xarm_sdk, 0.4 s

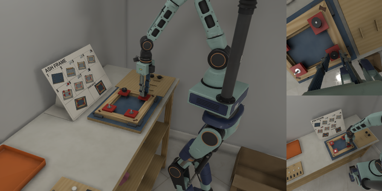R 363 176 74, 0 0 -100, 7 -100 0, 38. Base. Camera -371 1191 772, 51 -70 -50, -80 -61 4
arm.set_servo_cartesian([362.9, 175.9, 73.5, 179.9, -0.1, 4.3])
arm.set_gripper_position(236)
base.move(0.0, 0.0, 0.0)

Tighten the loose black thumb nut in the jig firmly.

arm.set_servo_cartesian([362.5, 176.7, 73.5, 179.9, 0.0, -19.0])
arm.set_gripper_position(156)
base.move(-0.1, 0.1, 0.0)
